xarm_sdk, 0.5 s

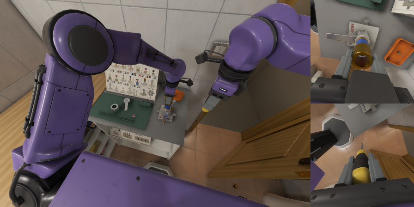R 377 -118 357, 0 0 -100, 94 -33 0, 30. L 508 32 171, 0 0 -100, 100 -1 0, 45. Base. Head 14 54. Camera 121 18 653, 56 14 -81, 25 -97 0
right.set_servo_cartesian([377.1, -117.6, 357.4, -179.9, 0.2, 70.7])
right.set_gripper_position(271)
left.set_servo_cartesian([507.8, 31.9, 170.9, 180.0, -0.1, 89.7])
left.set_gripper_position(406)
base.move(0.0, 0.0, 0.0)
head.move(14.2, 54.5)

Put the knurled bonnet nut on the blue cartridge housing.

right.set_servo_cartesian([376.7, -117.5, 357.9, -179.9, 0.2, 70.7])
right.set_gripper_position(184)
left.set_servo_cartesian([507.8, 32.3, 162.2, 179.9, -0.1, 89.6])
left.set_gripper_position(314)
base.move(-0.1, 0.0, 0.0)
head.move(14.1, 54.4)
